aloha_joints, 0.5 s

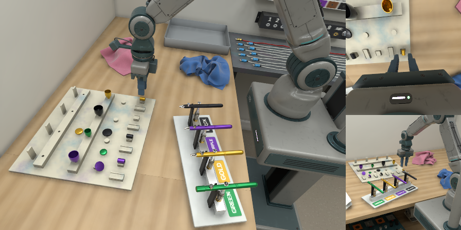R joints -3 33 5 100 -3 47 9, 579 64 868, 0 1 -100, 2 -100 -1, 25. Torso joints 453. Base. Camera 441 654 1341, 3 -72 -70, -99 -13 9
[-0.061, 0.579, 0.081, 1.738, -0.053, 0.822, 0.148, 0.23, 0.453, 0.000, 0.000, 0.000]

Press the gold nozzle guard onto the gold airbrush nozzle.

[-0.065, 0.623, 0.076, 1.758, -0.057, 0.757, 0.153, 0.23, 0.453, 0.000, 0.000, 0.000]
